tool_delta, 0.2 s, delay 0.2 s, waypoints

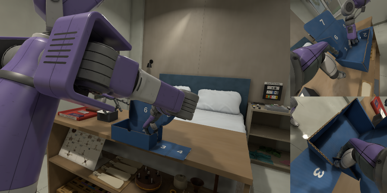R 73 363 865, 42 91 0, -81 37 45, 0, tips 18 39 124, 21 53 121, 5 48 116, -20 114 119. L -186 247 954, 20 98 5, -95 21 -22, 96, tips 15 -11 124, 21 -102 125, -1 -155 100, -12 -68 122. Base. Camera 1192, 1 15 99, 100 -6 0

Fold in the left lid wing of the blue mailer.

R503500513507503498500t493526487i500489495m500496499r501500500 L489458509500501503500t500500500i500496498m516501500 B500500500
